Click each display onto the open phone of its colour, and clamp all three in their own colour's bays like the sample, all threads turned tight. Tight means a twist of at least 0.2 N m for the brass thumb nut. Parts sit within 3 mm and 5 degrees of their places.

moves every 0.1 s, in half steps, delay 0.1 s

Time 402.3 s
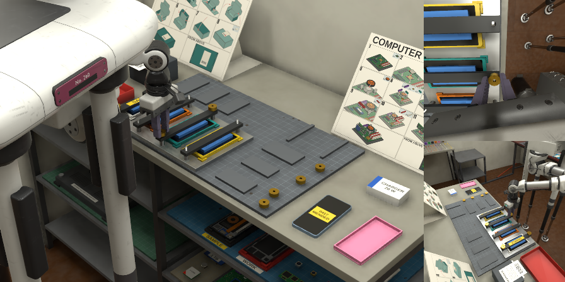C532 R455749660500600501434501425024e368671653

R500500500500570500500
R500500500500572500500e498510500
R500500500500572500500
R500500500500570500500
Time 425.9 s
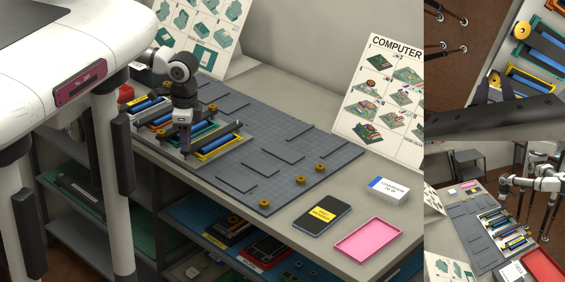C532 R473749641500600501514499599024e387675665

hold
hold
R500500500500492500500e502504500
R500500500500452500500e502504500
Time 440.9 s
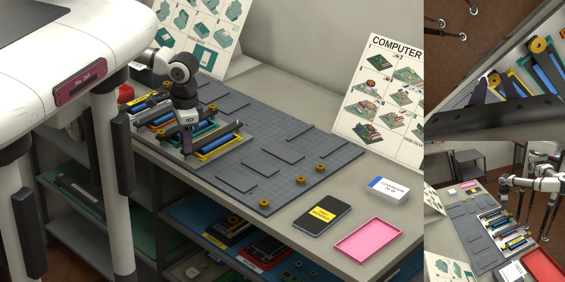C532 R473749641500600501456499590032e387674665

R500500500500380500500
R500500500500380500500
R500500500500378500500e500500500
R500500500500380500500
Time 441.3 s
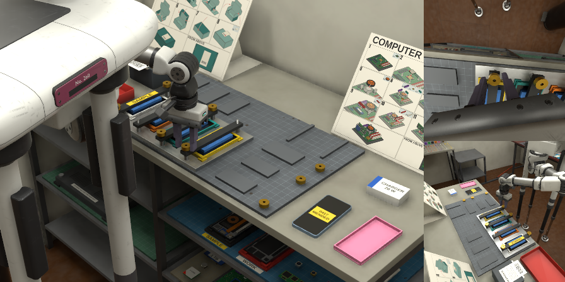C532 R473749642500600501407500537032e388673665

R500500500500380500500
R500500500500380500500
R500500500500380500500
R500500500500380500500
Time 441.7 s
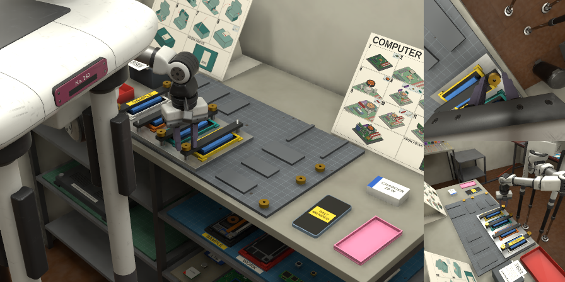C532 R473749642500600501410500456032e388672665

R500500500500380500500e498500500
R500500500500378500500
R500500500500378500500
R500500500502380500500
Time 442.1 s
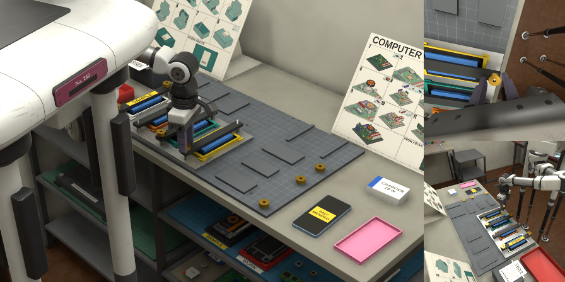C532 R473749641500600500473500404032e388672665

R500500500502380500500
R500500500500380500500
R500500500500380498500
R500500500500380498500e499496498
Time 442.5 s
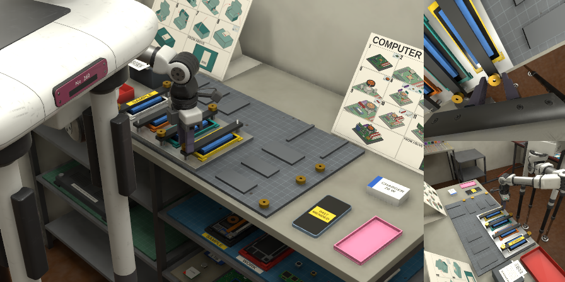C532 R473749641500600501553501415032e389669665

R500500500500380500500
R500500500500380500500
R500500500500380500500
R500500500500380500500
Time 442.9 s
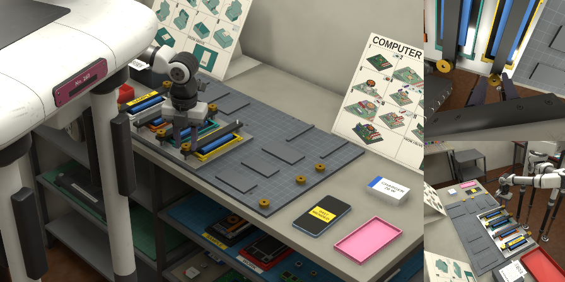C532 R473749642500600501600500493032e389667664

R500500500500380500500e502496500
R500500500500380500500
R500500500500386500500
R500500500500426500500
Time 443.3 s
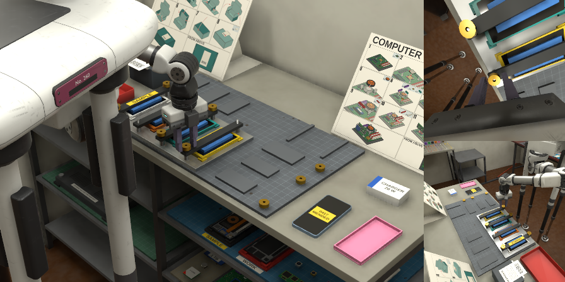C532 R473749641500600501579499562032e389666664

R500500500500468500500
R500500500
R500500500500500500480
hold
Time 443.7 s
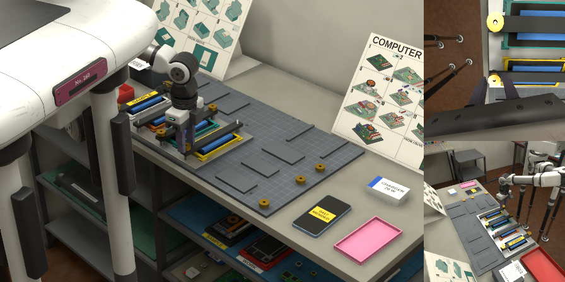C532 R473749641500600501554499584032e389665664

hold
hold
hold
hold
R500500500500546500500
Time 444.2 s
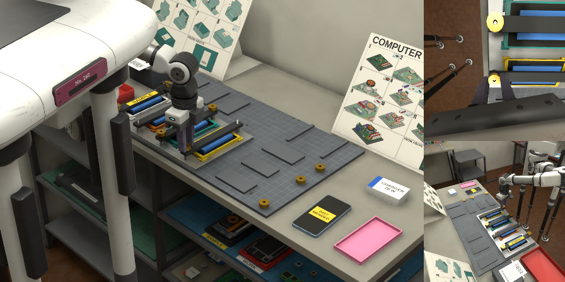C532 R473749641500600501554499584024e389665664

R500500500500594500500
R500500500500620500500
R500500500500620500500
R500500500500620500500
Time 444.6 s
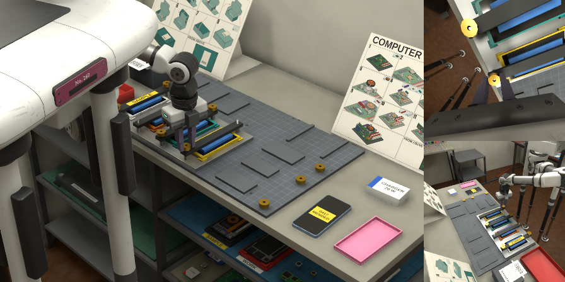C532 R473749641500600501588499547024e389666664

R500500500500620500500
R500500500500620500500e498516501
R500500500500620500500
R500500500500620500500
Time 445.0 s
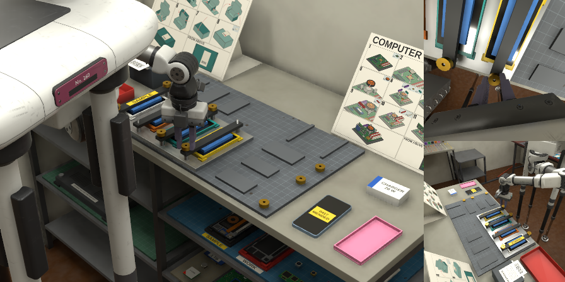C532 R473749641500600501590500456024e388669664

R500500500500620500500
R502500500500620500500
R502500500500622500500
R502500500500622500500
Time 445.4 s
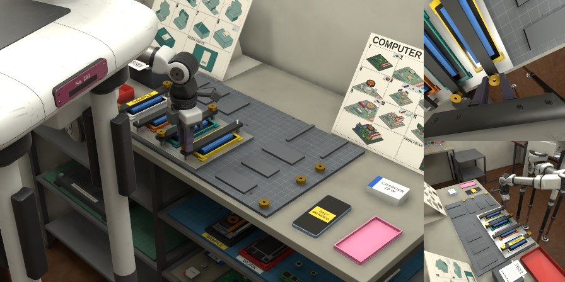C532 R473749641500600501538500408024e388670665

R500500500500618500500
R500500500500600500500
R500500500500582500500
R500500500500572500500
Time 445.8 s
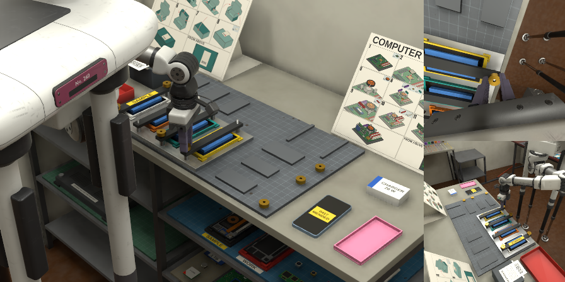C532 R473749641500600501461501408023e388671665

R500500500500570500500
R500500500500570500500
R500500500500570500500
R500500500500570500500
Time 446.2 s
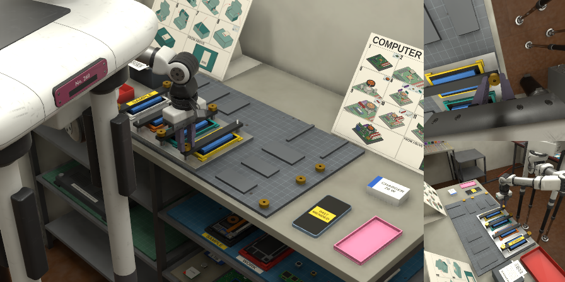C532 R473749641500600501422501438023e388672665

R500500500500570500500
R500500500500570500500
R500500500500572500500
R500500500500572500500
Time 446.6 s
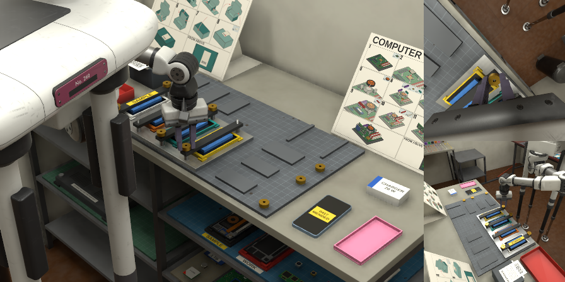C532 R473749641500600501402500481023e388672665

R500500500500570500500
R500500500500482500500
hold
hold
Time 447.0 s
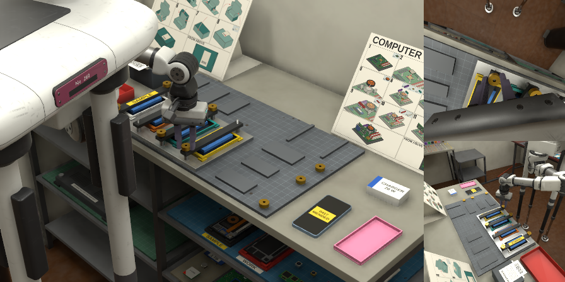C532 R473749641500600501401500510024e388672665

hold
hold
R500500500500500500510
R500500500500500500509
hold
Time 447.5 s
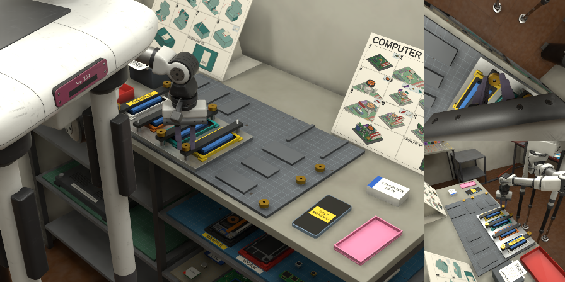C532 R473749641500600501400500498024e388672665

hold
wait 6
R500488500
R502474499500498500500
R516466493500492500503
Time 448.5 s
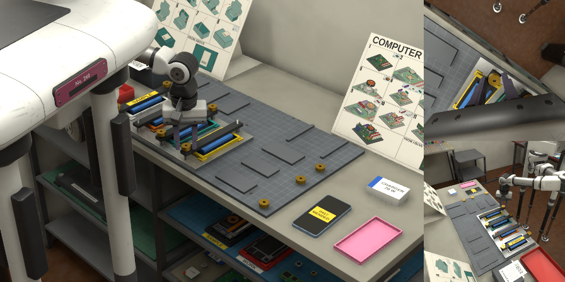C532 R473749641500600501400500498032e388672665

R536468488500486500500
R560480481500476500500
R578492473500466500500
R587498469500462500500
